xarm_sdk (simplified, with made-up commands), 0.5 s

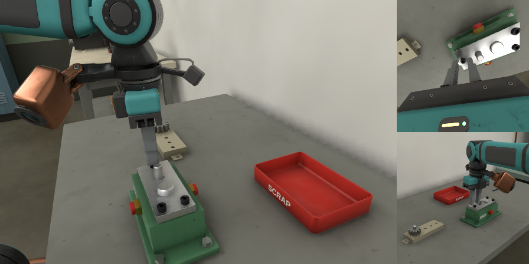R 419 -239 100, 0 0 -100, -36 -93 0, 22. Camera 279 -635 323, 47 78 -42, 84 -54 -7
arm.set_servo_cartesian([418.8, -239.3, 100.3, -180.0, 0.1, -21.4])
arm.set_gripper_position(172)

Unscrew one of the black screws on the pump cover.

arm.set_servo_cartesian([418.4, -238.9, 90.2, -180.0, 0.1, -21.4])
